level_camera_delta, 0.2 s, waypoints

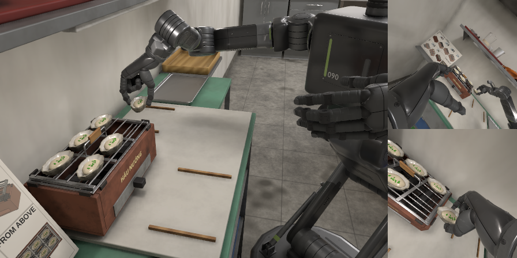R -161 367 822, 0 100 -4, -99 1 12, 26, tips 15 18 124, 15 72 125, 7 45 62, -10 43 56, -22 42 51. L 204 194 462, -58 23 78, 79 -8 61, 96, tips 15 12 123, 21 -106 124, 4 -106 125, -13 -107 122, -28 -104 102. Base. Camera 1397, -1 49 87, 100 1 0

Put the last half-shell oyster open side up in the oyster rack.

R490490450500503501485t501512498i502489498m500499501r500500500l500500500 L500500500500500500500i500500500m500500500 B500500500
